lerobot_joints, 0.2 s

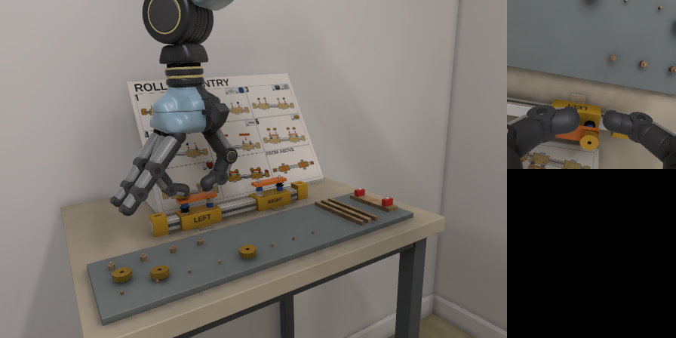R joints 31 59 17 72 -19 51 -58, 827 -306 81, 0 0 -100, 68 73 0, 23, tips 0 -24 158, 30 125 157, 0 22 160, -30 120 161. Torso joints 619. Camera 618 261 272, 18 -95 -26, -98 -17 -5
{"j1.pos": 31.0, "j2.pos": 59.4, "j3.pos": 16.5, "j4.pos": 72.3, "j5.pos": -18.6, "j6.pos": 50.8, "j7.pos": -57.7, "grip.pos": 15, "thumb_x.pos": 0.0, "thumb_y.pos": -24.2, "thumb_z.pos": 158.2, "index_x.pos": 30.3, "index_y.pos": 125.0, "index_z.pos": 156.7, "middle_x.pos": 0.0, "middle_y.pos": 21.9, "middle_z.pos": 159.9, "ring_x.pos": -30.3, "ring_y.pos": 119.8, "ring_z.pos": 161.3, "t1.pos": 619.4}

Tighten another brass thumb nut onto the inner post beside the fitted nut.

{"j1.pos": 33.0, "j2.pos": 57.8, "j3.pos": 20.0, "j4.pos": 78.0, "j5.pos": -22.7, "j6.pos": 48.6, "j7.pos": -70.7, "grip.pos": 15, "thumb_x.pos": 0.0, "thumb_y.pos": -24.5, "thumb_z.pos": 158.2, "index_x.pos": 30.3, "index_y.pos": 124.8, "index_z.pos": 157.0, "middle_x.pos": 0.0, "middle_y.pos": 22.0, "middle_z.pos": 159.8, "ring_x.pos": -30.3, "ring_y.pos": 124.7, "ring_z.pos": 156.6, "t1.pos": 619.4}
